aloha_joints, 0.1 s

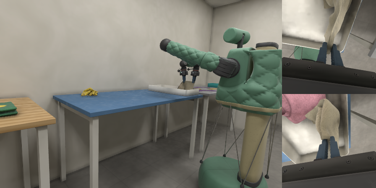R joints 106 48 -102 117 105 -90 -113, 657 -186 945, -12 -4 -99, 1 -100 4, 8. L joints 112 10 -102 117 -82 73 -75, 538 -186 946, 12 -4 -99, 0 -100 4, 13. Torso joints 545. Base. Camera -360 1497 1040, 71 -69 -14, -69 -72 4
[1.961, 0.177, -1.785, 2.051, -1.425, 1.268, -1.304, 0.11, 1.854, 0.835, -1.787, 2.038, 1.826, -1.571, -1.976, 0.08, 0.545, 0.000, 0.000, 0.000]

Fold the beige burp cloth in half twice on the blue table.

[1.954, 0.201, -1.804, 2.080, -1.453, 1.241, -1.298, 0.06, 1.841, 0.811, -1.795, 2.040, 1.804, -1.562, -1.950, 0.05, 0.545, 0.000, 0.000, 0.000]
